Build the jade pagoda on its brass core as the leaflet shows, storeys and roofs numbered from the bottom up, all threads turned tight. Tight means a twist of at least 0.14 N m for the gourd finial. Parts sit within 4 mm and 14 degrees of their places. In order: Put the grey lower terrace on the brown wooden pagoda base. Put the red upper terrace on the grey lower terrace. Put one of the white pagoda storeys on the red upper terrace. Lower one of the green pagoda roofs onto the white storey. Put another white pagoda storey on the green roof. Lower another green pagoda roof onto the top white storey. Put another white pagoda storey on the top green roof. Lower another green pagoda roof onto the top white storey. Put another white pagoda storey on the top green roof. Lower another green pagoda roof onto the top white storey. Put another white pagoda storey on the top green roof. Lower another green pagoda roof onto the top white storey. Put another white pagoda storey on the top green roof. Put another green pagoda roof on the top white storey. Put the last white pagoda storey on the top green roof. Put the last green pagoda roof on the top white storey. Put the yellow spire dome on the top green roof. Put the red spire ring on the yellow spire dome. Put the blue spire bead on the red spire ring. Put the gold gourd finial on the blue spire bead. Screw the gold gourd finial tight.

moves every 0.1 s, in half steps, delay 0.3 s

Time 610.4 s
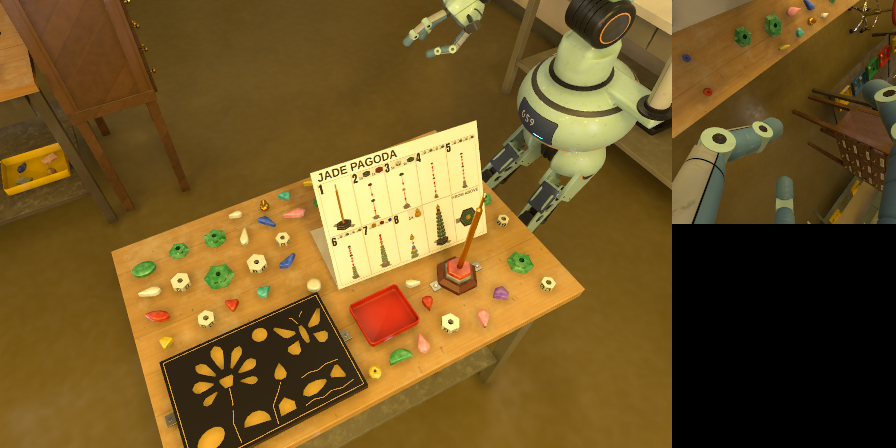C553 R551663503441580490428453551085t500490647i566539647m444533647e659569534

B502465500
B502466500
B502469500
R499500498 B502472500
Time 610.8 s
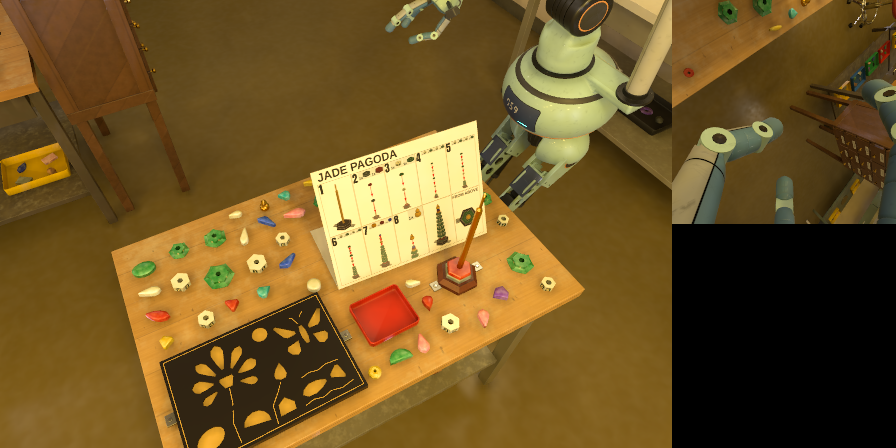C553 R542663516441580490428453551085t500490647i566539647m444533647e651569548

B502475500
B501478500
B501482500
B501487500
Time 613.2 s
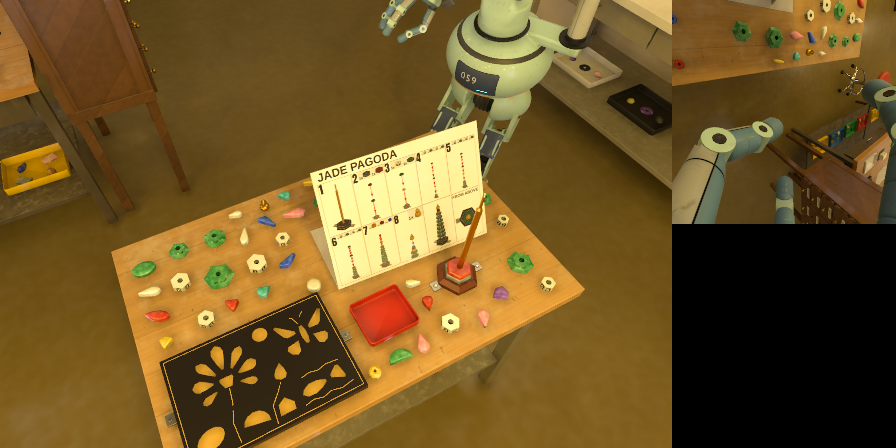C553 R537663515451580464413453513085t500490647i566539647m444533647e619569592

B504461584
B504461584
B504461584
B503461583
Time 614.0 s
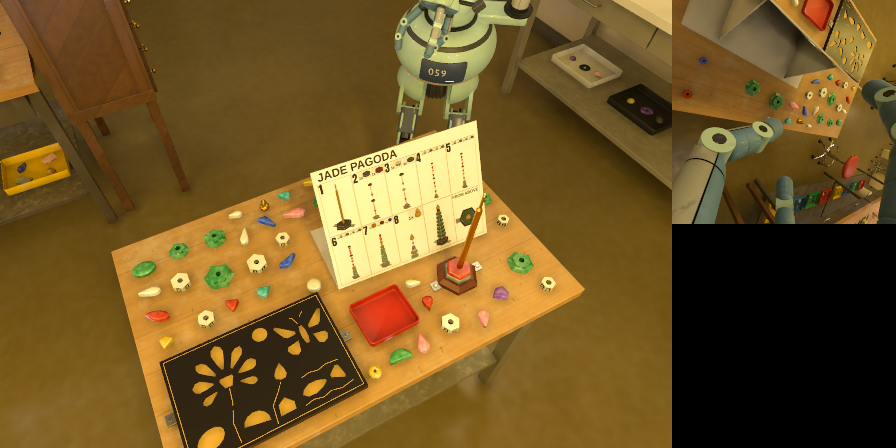C553 R551663499475580445417453470085t500490647i566539647m444533647e586569606

B503465574
B502467571
B502469567
B502471562
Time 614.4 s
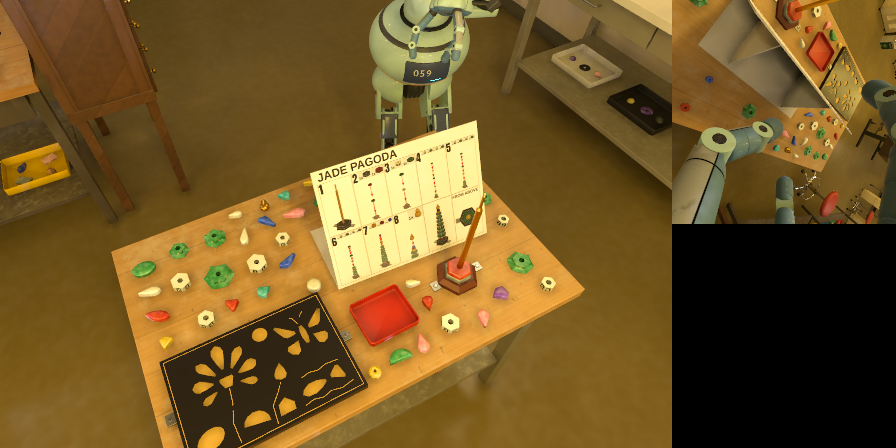C553 R560663494488580441427453451085t500490647i566539647m444533647e569569606

B502473557
B501475553
B501477549
B501480543
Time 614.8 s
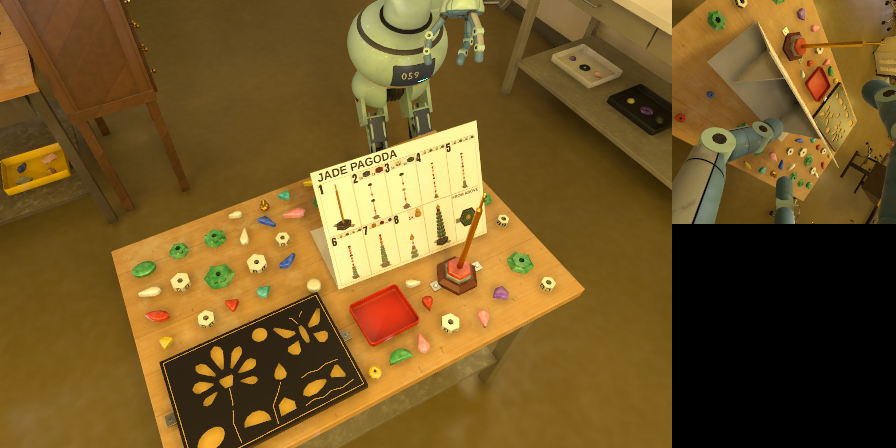C553 R569663492500580440438453437085t500490647i566539647m444533647e555569604

B501483537
B500486530
B500488524
B500491518
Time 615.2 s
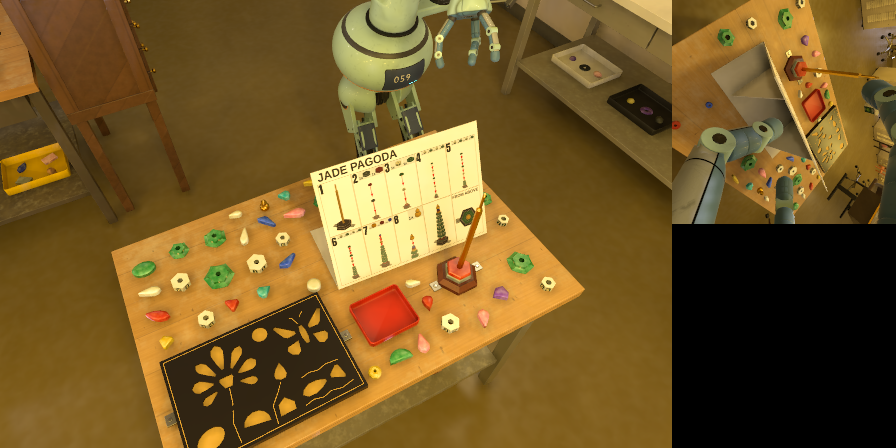C553 R575663491509580440447453429085t500490647i566539647m444533647e545569600

B500495511
B500498505
hold
hold
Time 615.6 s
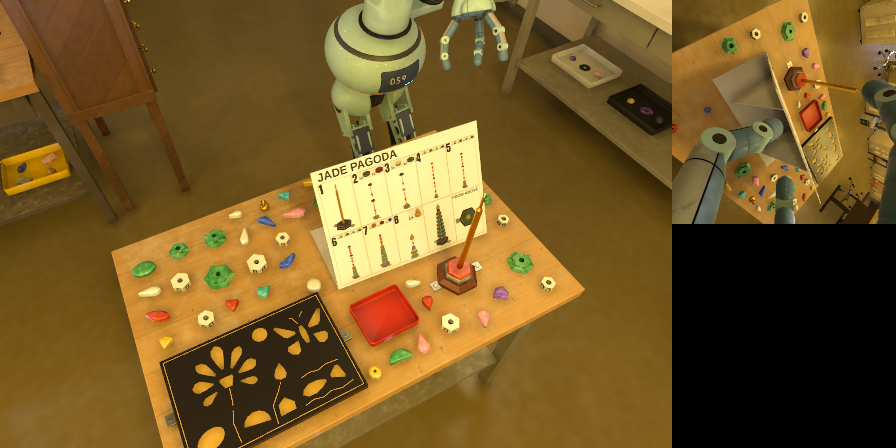C553 R578663491513580441452453426085t500490647i566539647m444533647e540569597

hold
hold
B500497499
B499491498
B497483496
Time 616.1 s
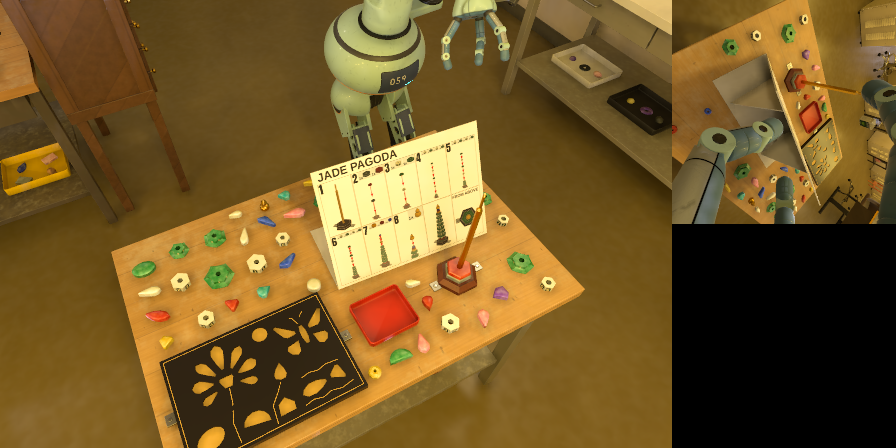C553 R578663491513580441453453426085t500490647i566539647m444533647e539569597

B496477495
B496472493
B496469492
B496467492
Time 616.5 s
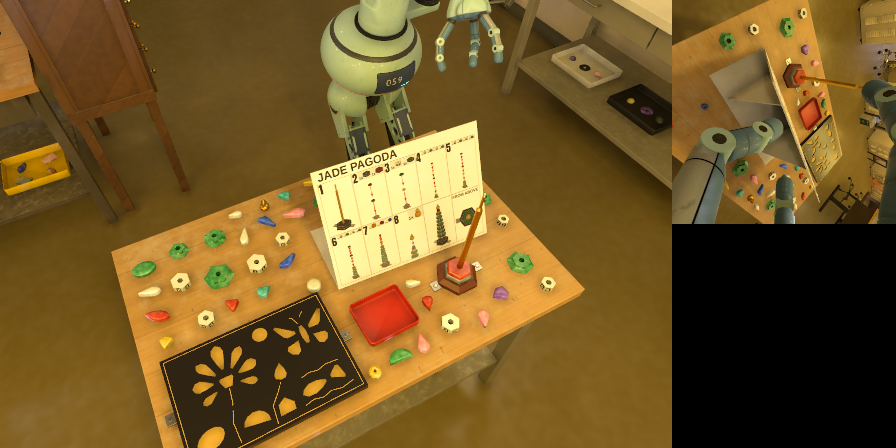C553 R573663489513580441452453426085t500490647i566539647m444533647e536569596

B495467492
B495469492
B496472493
B497476494
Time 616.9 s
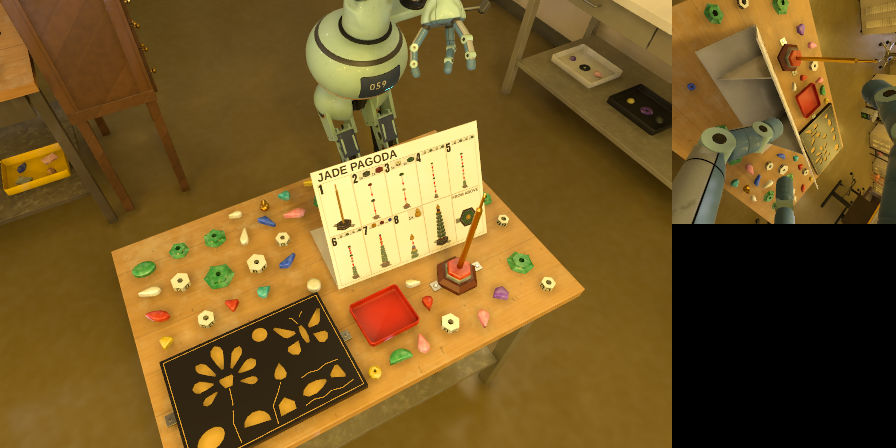C553 R557663483511580441450453427085t500490647i566539647m444533647e524569591

B497481495
B498489497
B500495499
B503495500
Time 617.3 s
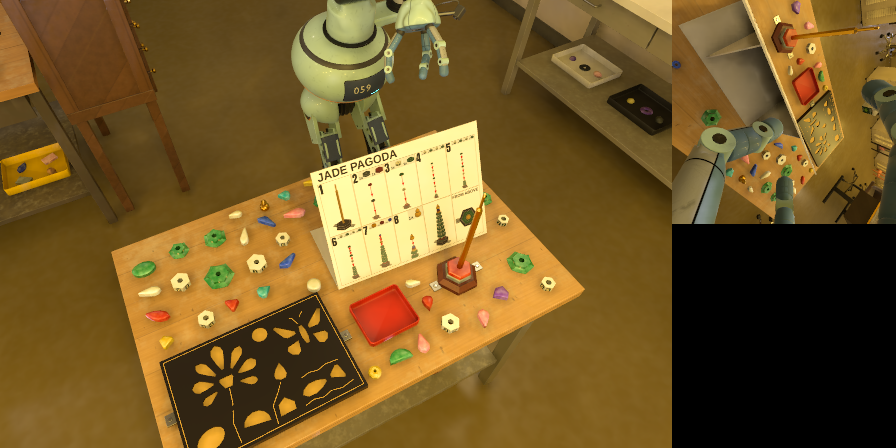C553 R544663478510580441449453428085t500490647i566539647m444533647e512569586

B507489500
B512481501
B516474501
B519470500
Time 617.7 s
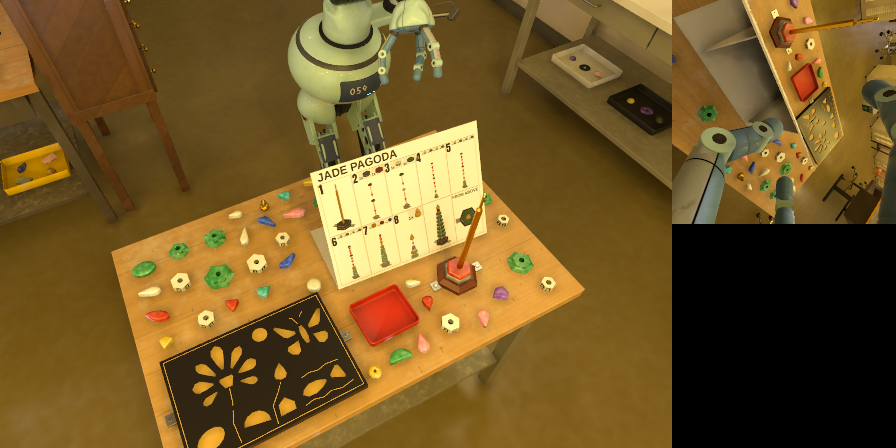C553 R542663477510580440449453428085t500490647i566539647m444533647e509569585

B520469500
B519470501
B517474501
B513479500
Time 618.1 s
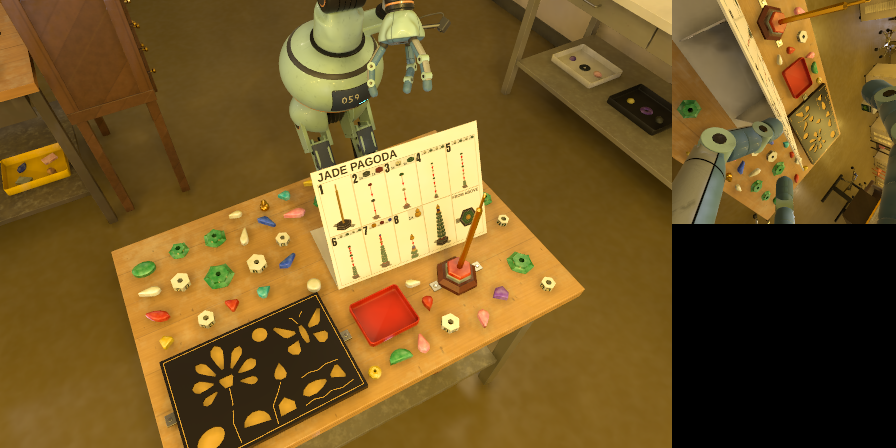C553 R534663465510580440449453428085t500490647i566539647m444533647e503569574

B508487500
B504494500
B509495500
B521489500
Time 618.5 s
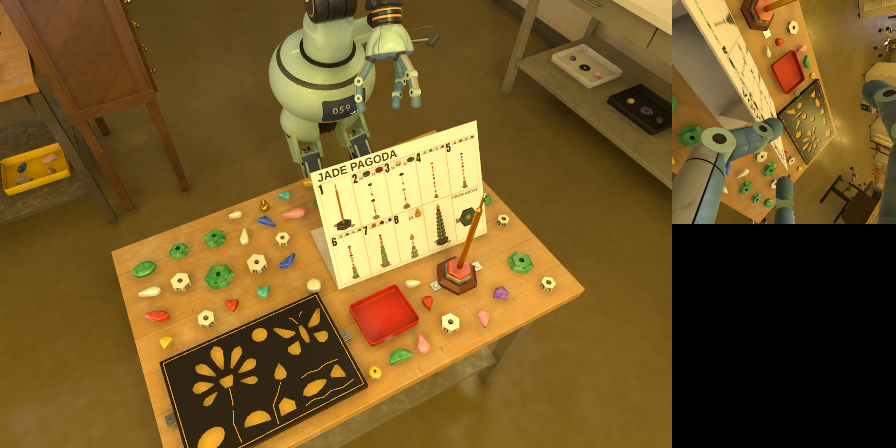C553 R528663453510580441449453428085t500490647i566539647m444533647e496569562

B532483501
B535481501
B527485501
B512493500
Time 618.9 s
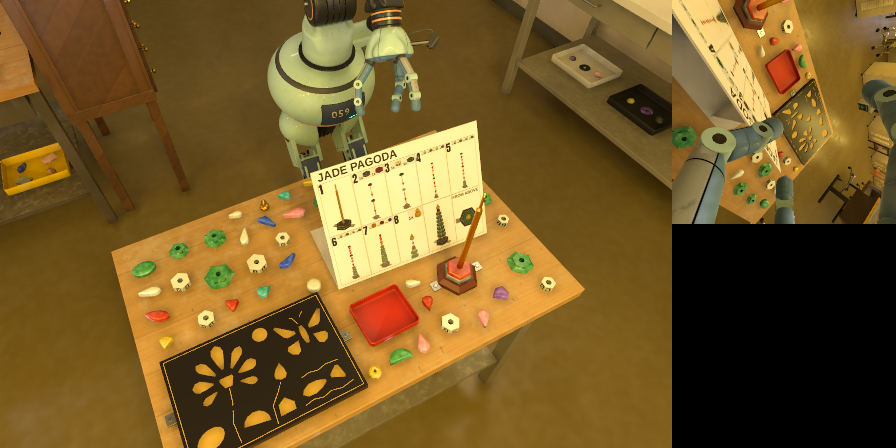C553 R528662448510579440449453428085t500490647i566539647m444533647e495569557

hold
hold
hold
hold
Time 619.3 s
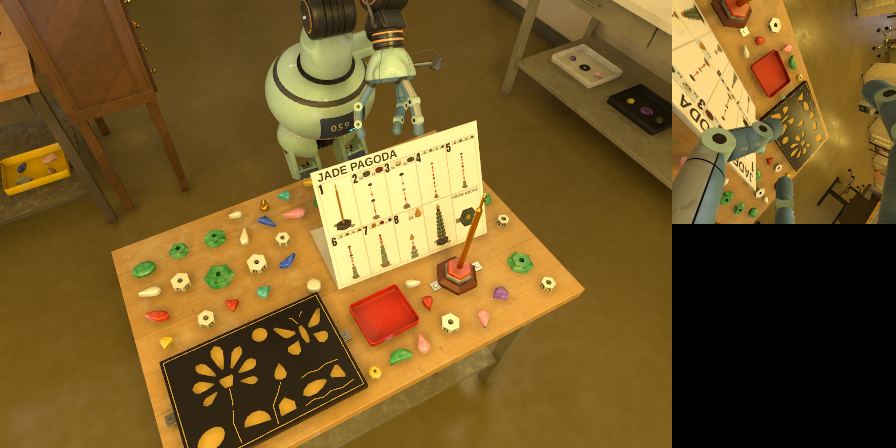C553 R528663435510580441449453428085t500490647i566539647m444533647e495569543

hold
hold
hold
hold
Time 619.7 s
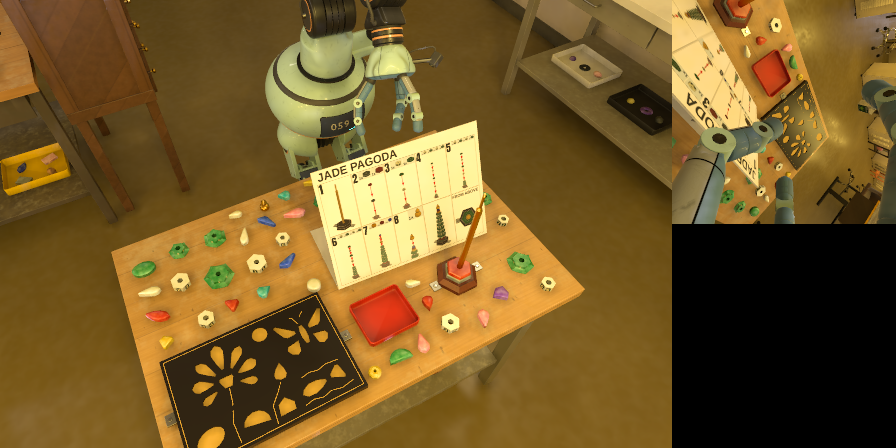C553 R528663436510580441449453428085t500490647i566539647m444533647e495569544

hold
R489508496
R477516493500498500500
R465518488
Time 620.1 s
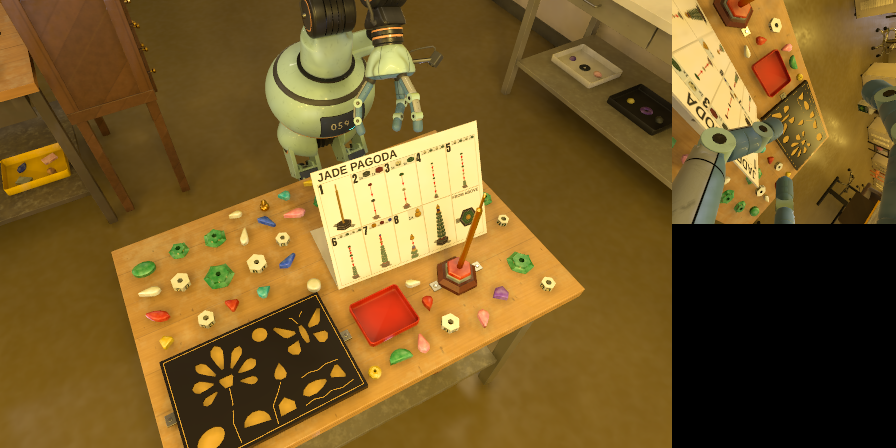C553 R528663437510580441449453428085t500490647i566539647m444533647e495569544

R457514483500498500500
R450510479500498500500
R444506475500498500500
R435504469499496503500
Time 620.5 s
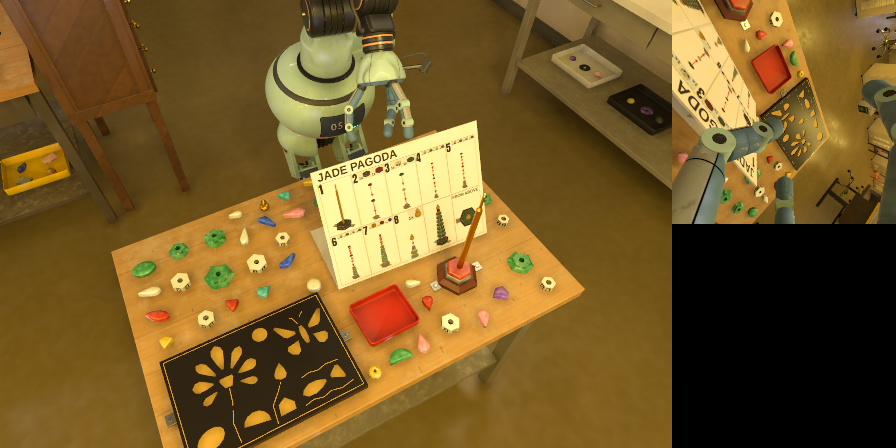C553 R522666435511580441450453427085t500490647i566539647m444533647e496569543

R424504465499494503500
R410506459498494501500
R396510454498494501500
R388522455499492503500
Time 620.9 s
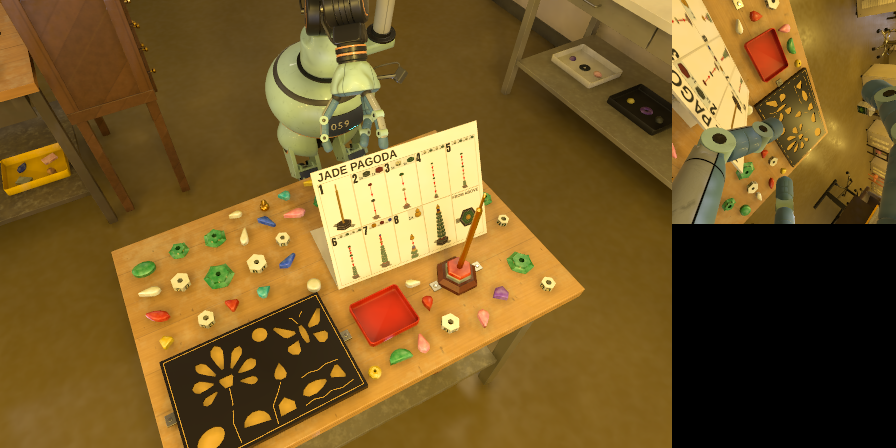C553 R509667429512580441451453426085t500490647i566539647m444533647e498569539

R386534461499492503500
R391552470499492503500
R402570480499492503500
R416588491498492501500
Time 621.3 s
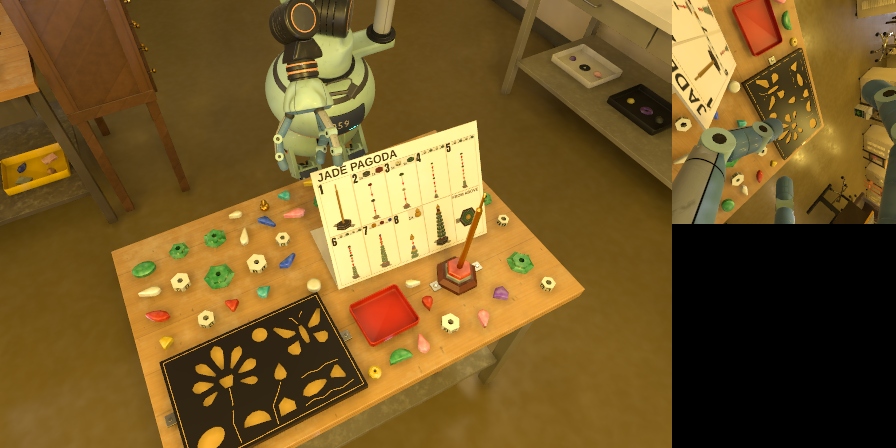C553 R490670420515580442455453424085t500490647i566539647m444533647e497571527

R428604501498492501500
R443614511499494503500
R456618519499494503500
R466622522499492503500
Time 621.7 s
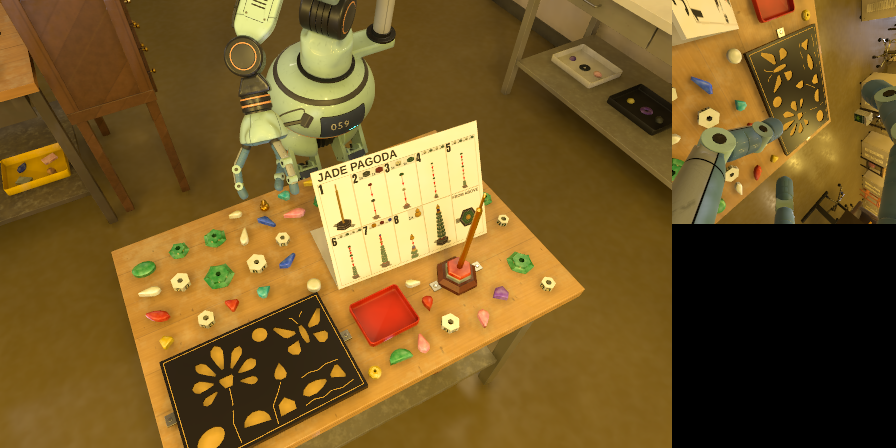C553 R467687415520579442460453421085t500490647i566539647m444533647e487577509

R473622524501492502500
R479618525501494502500
R483612521498494501500
R487596515
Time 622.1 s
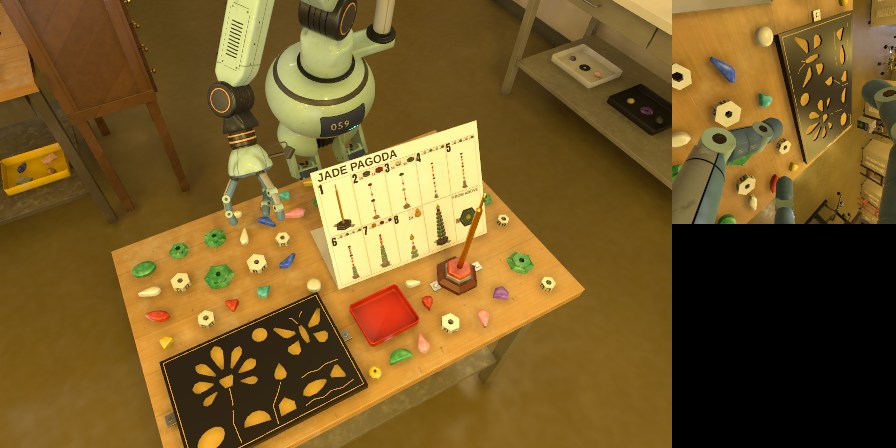C553 R458713419522579443465452419085t500490647i566539647m444533647e474588493

R488578508501496502500
R490554498
R490534494
R496516495
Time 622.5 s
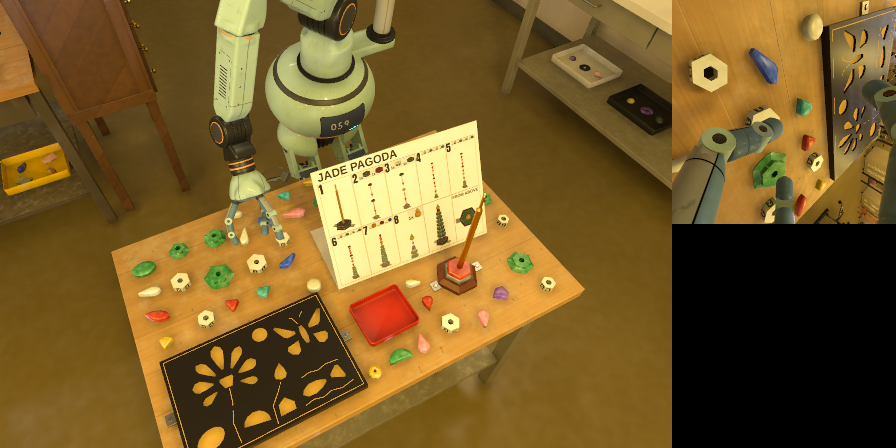C553 R454736423524579444468452418085t500490647i566539647m444533647e462603480

hold
hold
R504512494
R507526488
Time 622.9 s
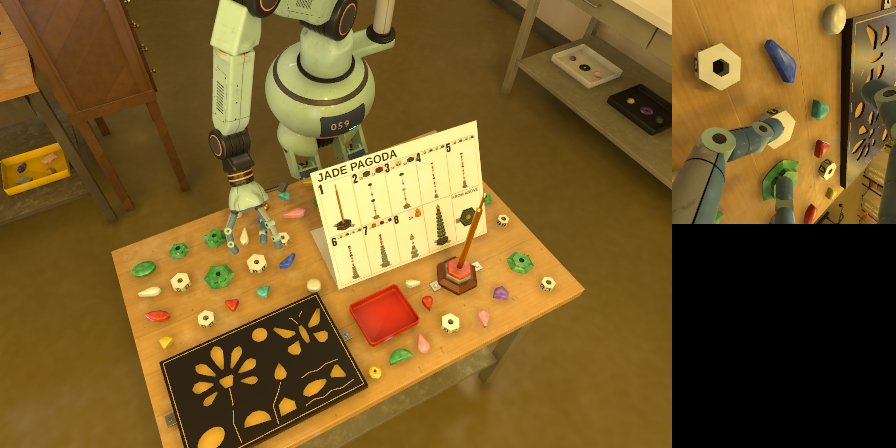C553 R453742423525580445469452418085t500490647i566539647m444533647e459610476

R510530484
R508526483500502500500
R506524484
R505520487
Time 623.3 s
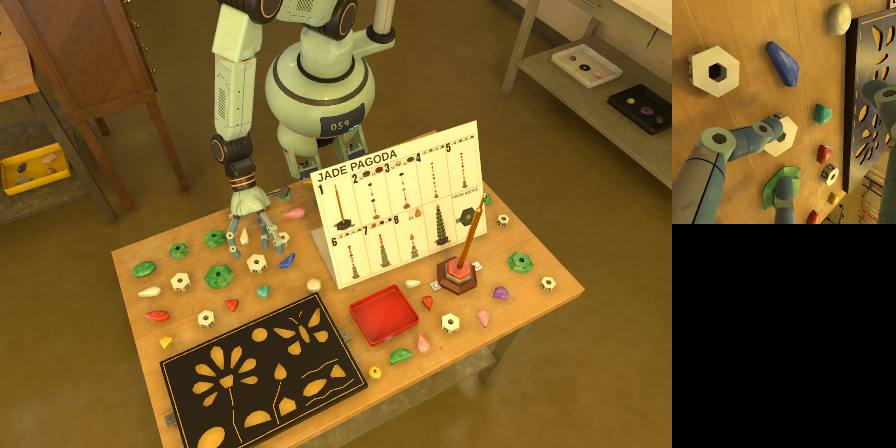C553 R454746421525580445469452418085t500490647i566539647m444533647e459612474

R504514489
R500508491
R501508493
R500506496
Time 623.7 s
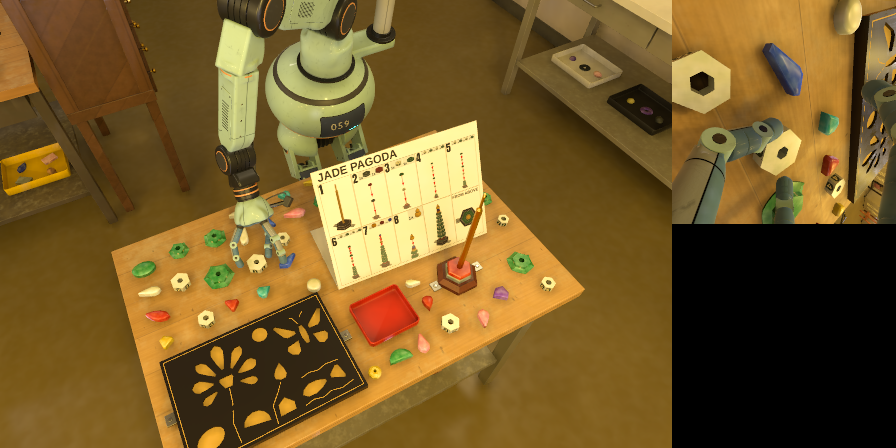C553 R455751418524580445469452418085t500490647i566539647m444533647e459617470

hold
R500500500
hold
hold
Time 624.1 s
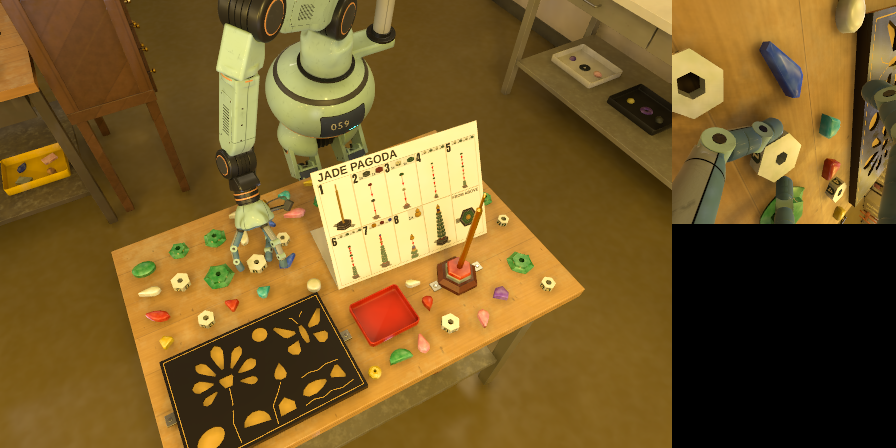C553 R455752416524580445469452418085t500490647i566539647m444533647e459619469

Rm514491501
Rm515491501
Rm515491501
Rm515491499
Rm515491498
Rt500501500m515491498
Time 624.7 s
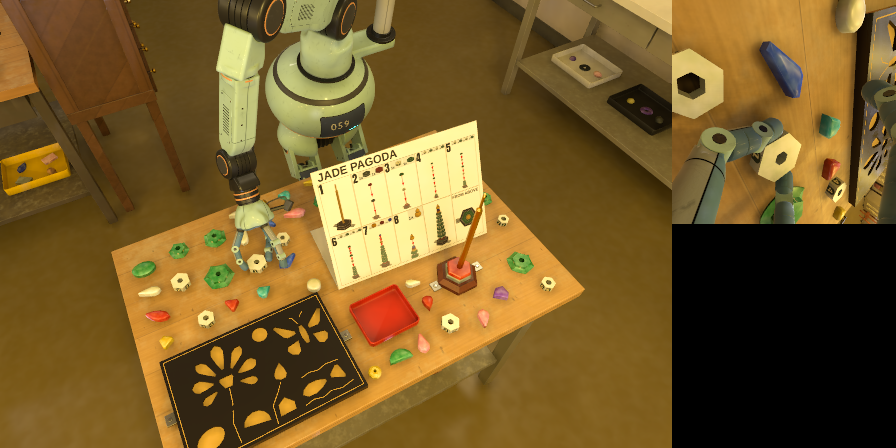C553 R455752416524580445469452418077t500490647i566539647m455526648e459619469

Rt500503499m514490498
Rt500505498m514489498
Rt500507497
Rt500508497
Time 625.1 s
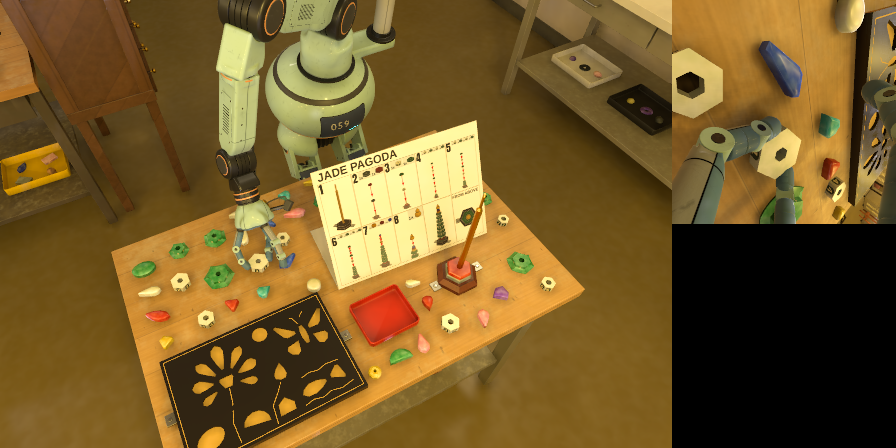C553 R455752416524580444469452418075t500488647i566539647m459525648e459619469

hold
hold
R500498500
R500494500
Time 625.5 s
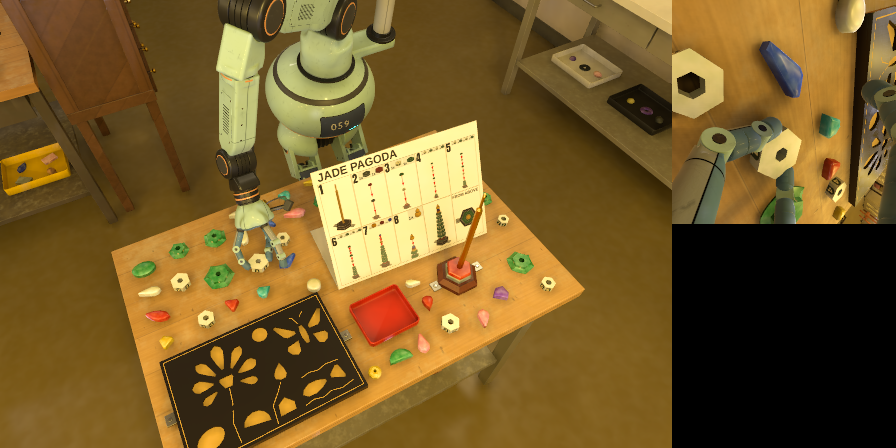C553 R455752417524580445469452418074t500489647i566539647m459525648e459619469

R499488498
R500482500
R500474500
R500464500
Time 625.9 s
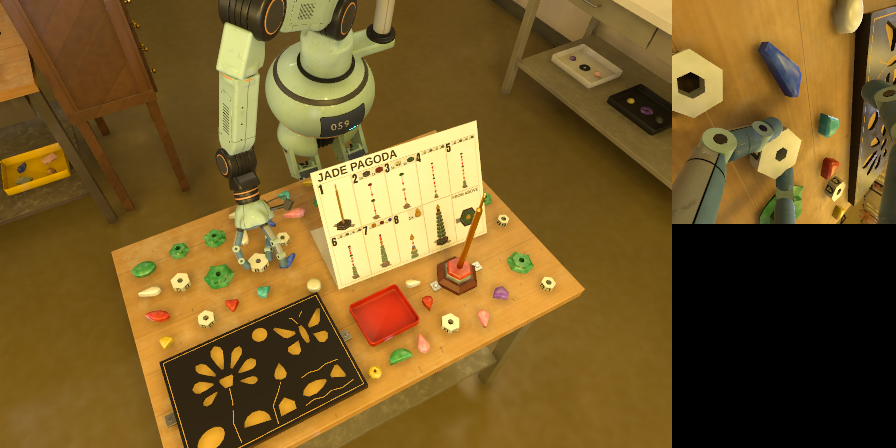C553 R455751416524580445469452418074t500489647i566539647m458525648e460619470

R498450501500494500500
R497432499500486500500
R498410496500480500500
R505392491500472500500
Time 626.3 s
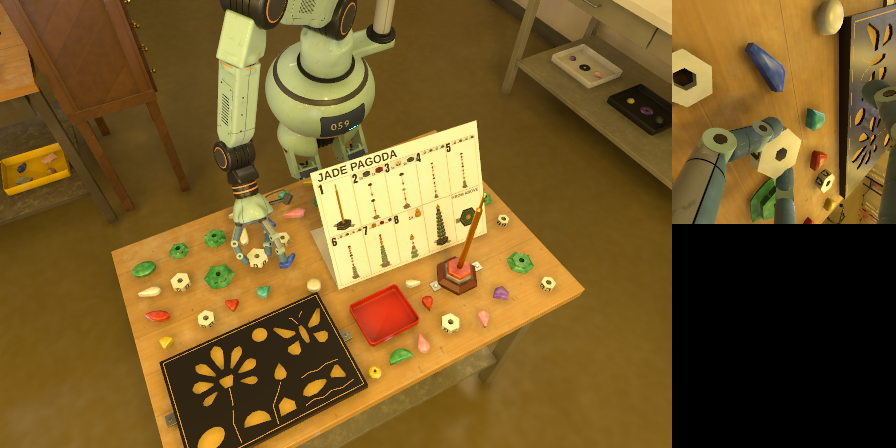C553 R455745416524580445469452418074t500489647i566539647m458525648e461614472

R523388487500468500500
R543390484500464500500
R568398479500460500500
R583408479502460499500
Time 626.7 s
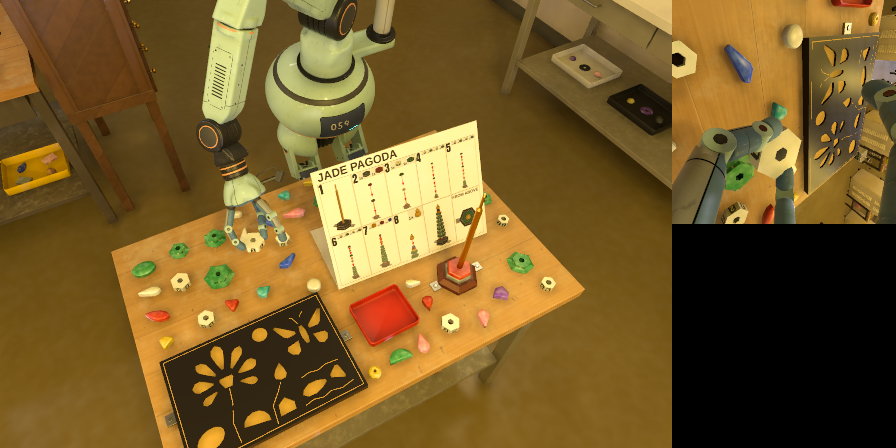C553 R456725415533579449483452414074t500489647i566539647m458525648e464602480

R595418477502458499500
R604426477500456500500
R611436477499456498500
R613442478501456497500
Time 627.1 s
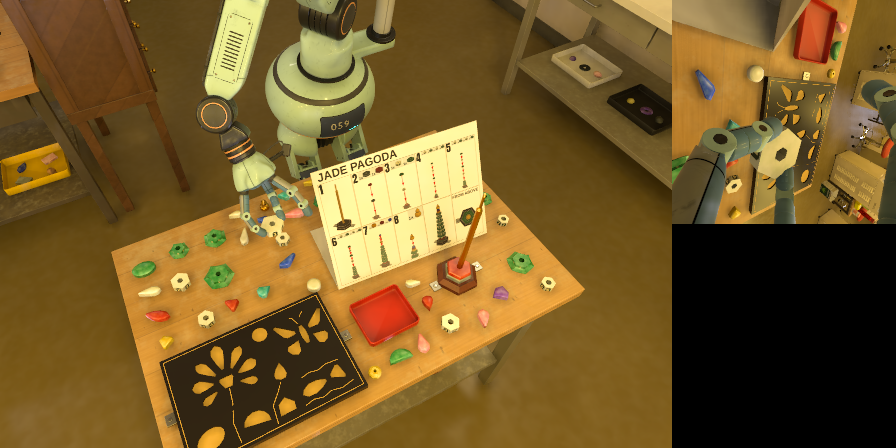C553 R471703411546580461508452413074t500489647i566539647m458525648e473592488

R615446477502454499500
R614452479500454500500
R617456480499456498500
R619460481499458498500
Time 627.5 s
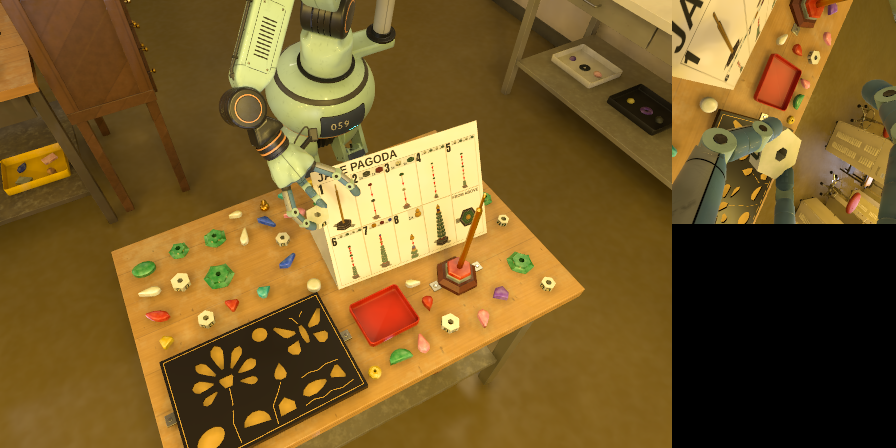C553 R496690407556580478537452420074t500489647i566539647m458525648e482589488

R622462482499458498500
R620466483499458498500
R623468484499460498500
R624470486501462497500
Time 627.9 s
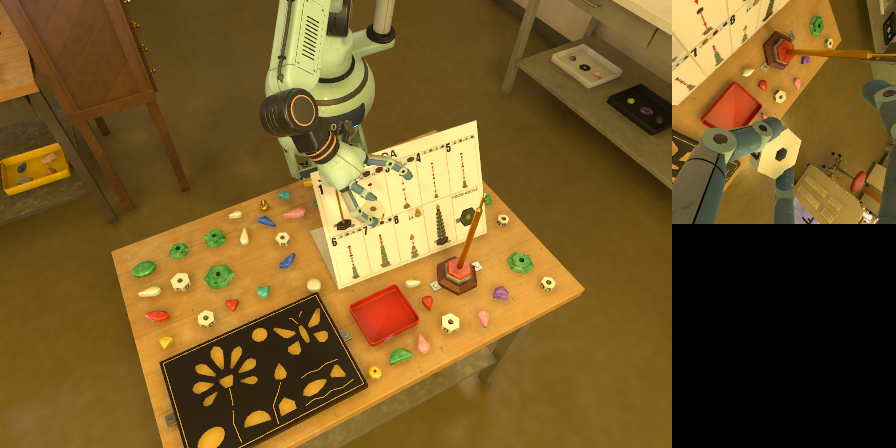C553 R522680403560580498561453436074t500489647i566539647m458525648e491592484

R619474490501466497500
R614480493499468498500
R600486497499474498500
R578492501499482498500
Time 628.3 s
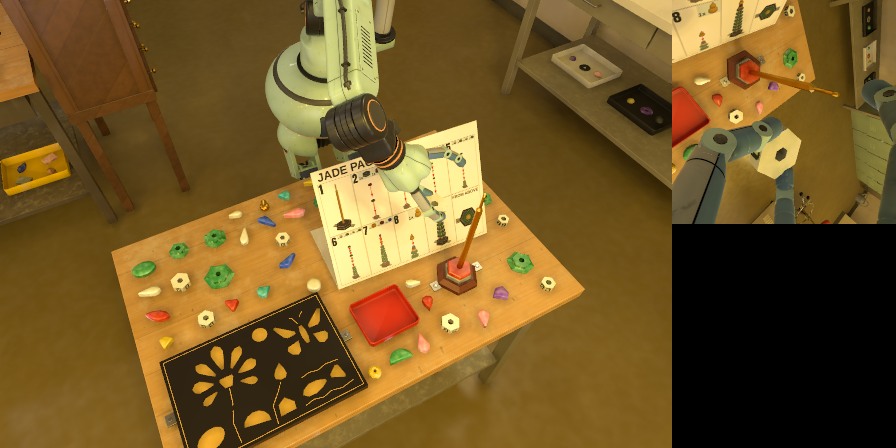C553 R548673401558580516577453457074t500489647i566539647m458525648e502601476

R555494505499488498500
R537498507499492498500
R517500503
hold
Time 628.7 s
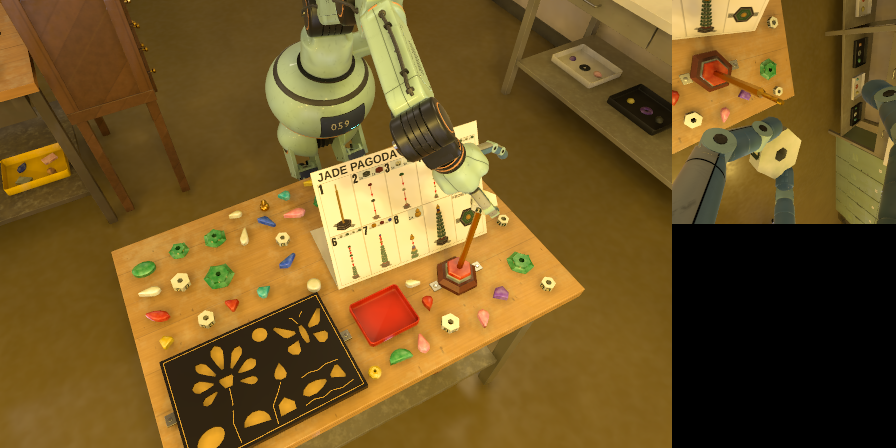C553 R568671401554580526583453472074t500489647i566539647m458525648e512613469

R500500500
hold
hold
R499500507
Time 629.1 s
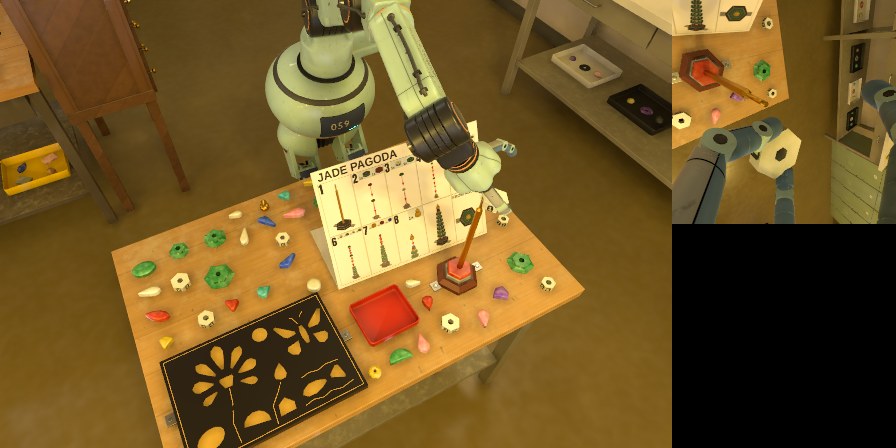C553 R571671402554579527584452474074t500489647i566539647m458525648e514615468

R498502514
R498502523501502502500
R497504530504502503500
R497504530504502503500
R497506526
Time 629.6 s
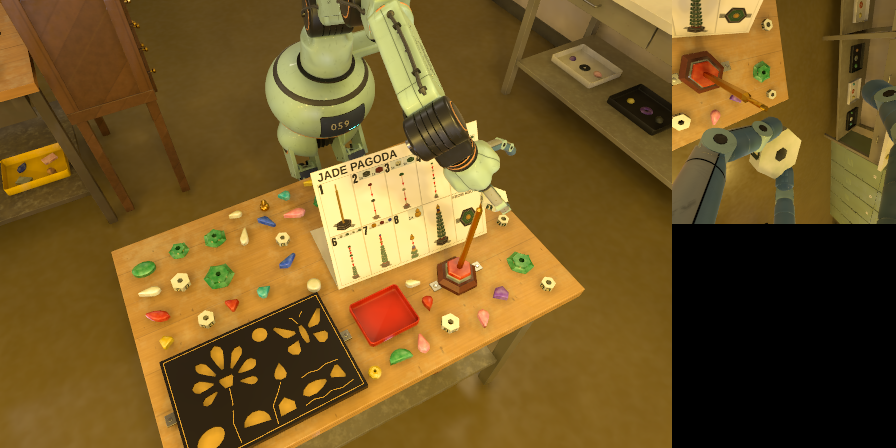C553 R571671403555579527583452474074t500489647i566539647m458525648e514612470

R498508519501502502500
R497508512
R498514505
R500520500
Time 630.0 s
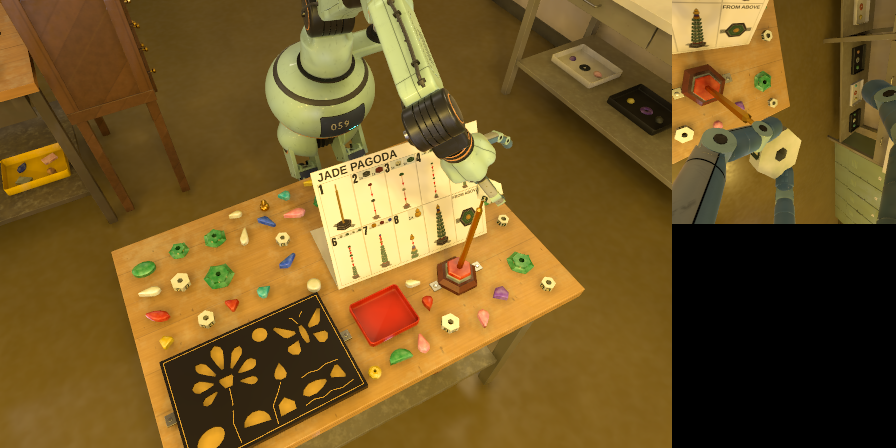C553 R571672409554580528584454471074t500489647i566539647m458525648e514606474

R500528500
R500536500
R500538500
R500538500
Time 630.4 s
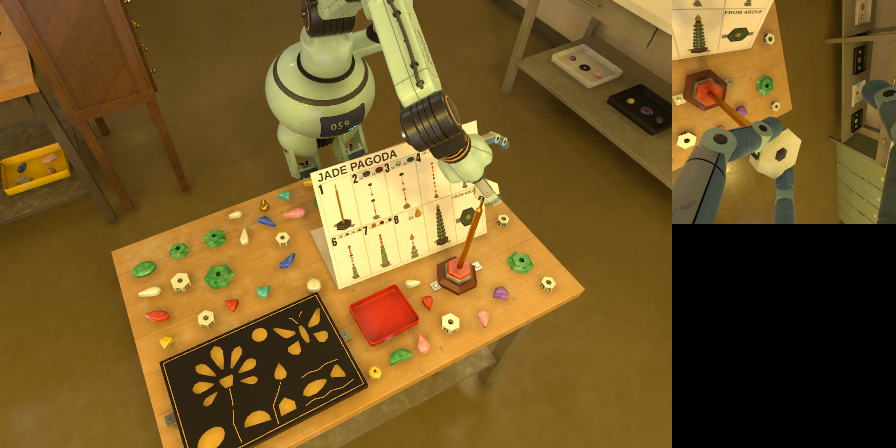C553 R570675411553580528584454471074t500489647i566539647m458525648e514605475

R500532500
R500526500
R499524498
R500524500
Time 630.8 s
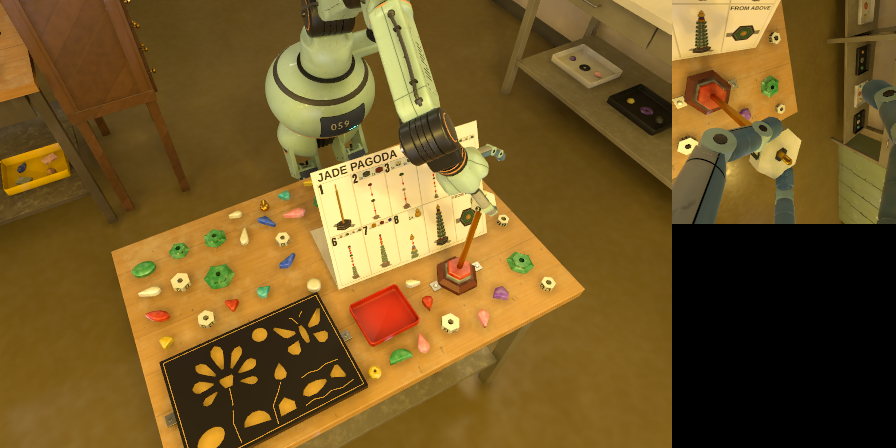C553 R570683411553580528584454471074t500489647i566539647m458525648e514607474

R500526500
R500528500
R500528500
R502530499
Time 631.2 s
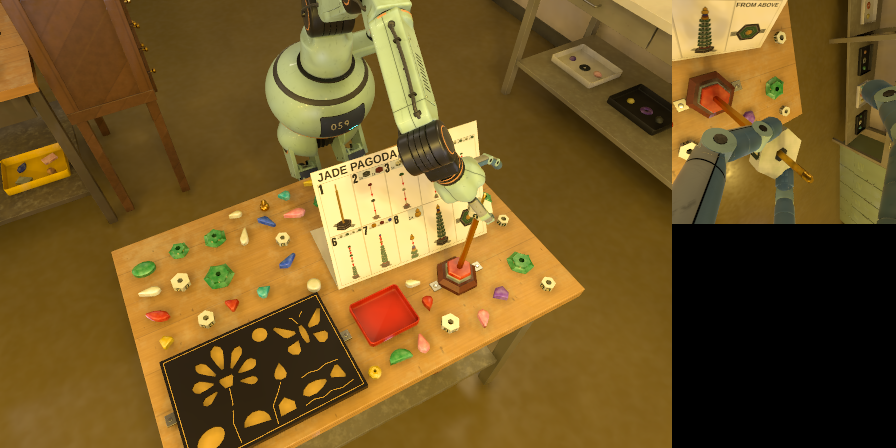C553 R570688411553580528584454471074t500489647i566539647m458525648e515609472

R501536497
R499544498
R501556497
R502570499
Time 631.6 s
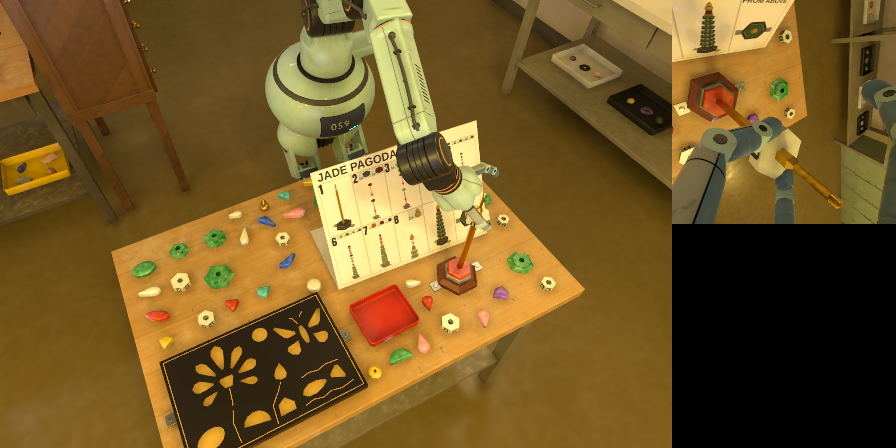C553 R570695411553580528584454471074t500489647i566539647m458525648e515611471

R502582499t500501499
R501590497t500502498
R501592497t500504497
R500590500t500509495
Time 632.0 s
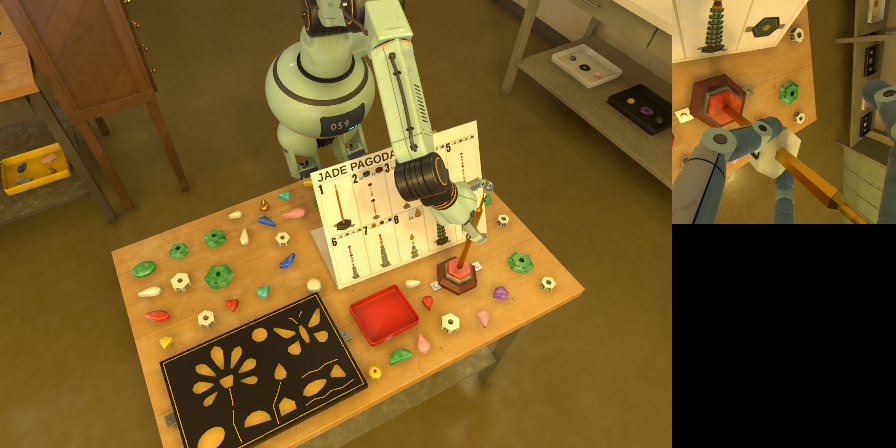C553 R570707411553580528584454471074t500489648i566539647m458524648e516616468

R499578498t500512494
R499566498t500515493
R500550500
R500538500
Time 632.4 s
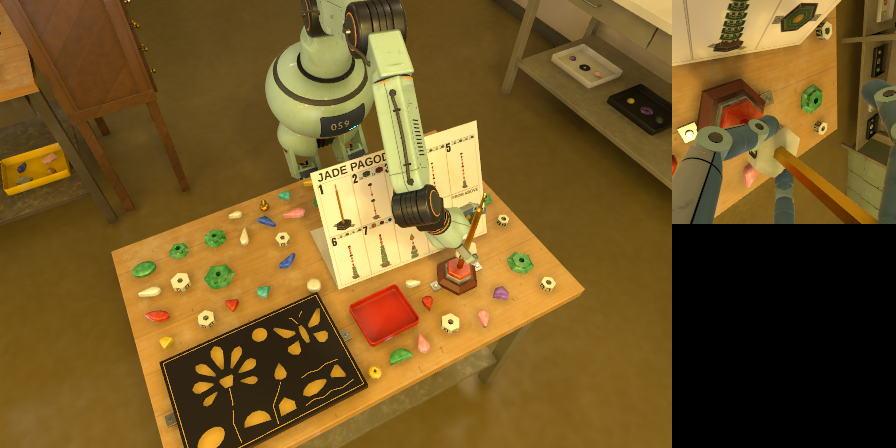C553 R570727411553580528584454471075t500487647i566539647m460524648e517628462

R501526497
R503516496t500500501
R503506496t500499502
hold
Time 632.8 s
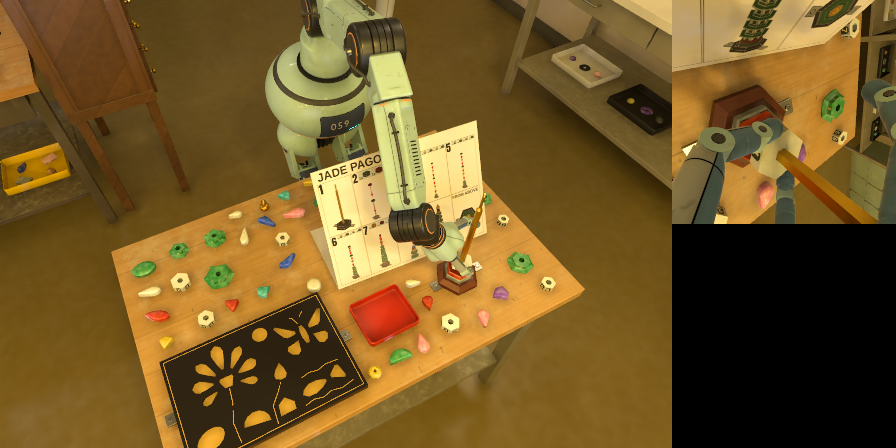C553 R570739411553580528584454471074t500490646i566539647m459526648e518635460

Rt500503500
Rt500507497
Rt500489500i484491500m492504498
R499502498t500447495i486492500m485508497
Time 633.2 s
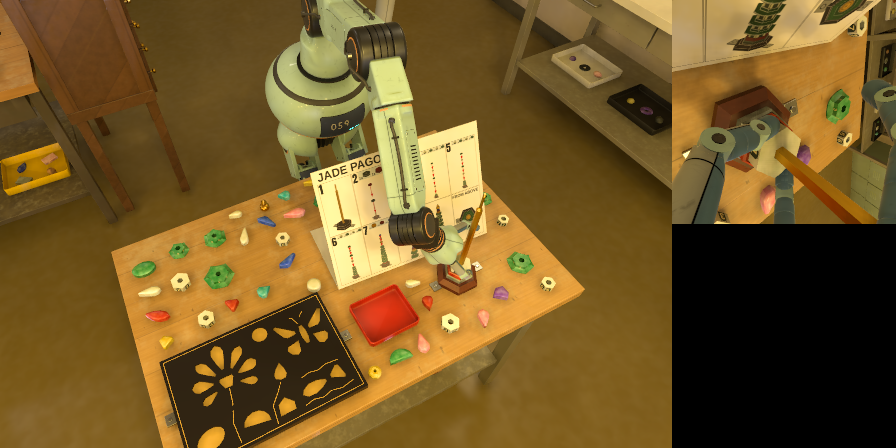C553 R570741411553580528584454471075t500487649i566539647m460524648e518637459

Rt500439492i489493500m483509497
R496498497t500461495m490505499
R495494498t500492499m498501500
R489490496t500507503m503499501
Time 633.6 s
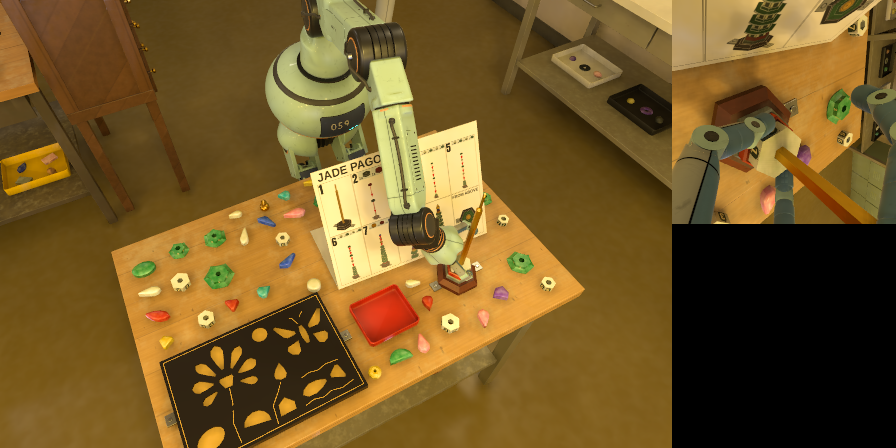C553 R570741411553580528584454471080t500473649i555532647m455526647e518637459

R486484493
R479472488m502499500
R468462484m501499500
R454454477499500503500
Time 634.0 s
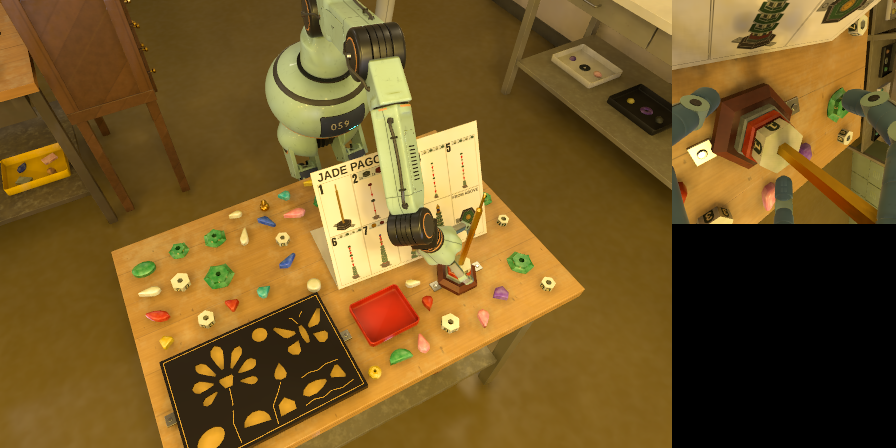C553 R569740410553580528584454471109t500436646i553530647m446531646e517636459

R436450468498500505500
R417454460495500509500
R397464451494502511500
R385474453493502514500
